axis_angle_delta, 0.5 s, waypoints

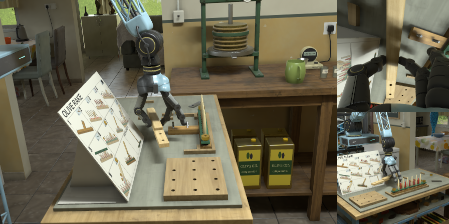R 706 -30 96, 1 0 -100, 97 24 1, 25, tips 0 -27 175, 30 95 176, 0 21 177, -30 95 176. Base. Camera 835 -1228 565, -6 94 -34, 100 5 -5

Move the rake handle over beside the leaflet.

position: -2.1 3.5 -0.1; rotation: 0.01 -0.01 1.00 37.1; gripper: 1.0; thumb: 0.0 3.2 -1.4; index: 0.0 0.1 0.0; middle: 0.0 -4.7 -2.7; ring: 0.0 0.1 -0.1
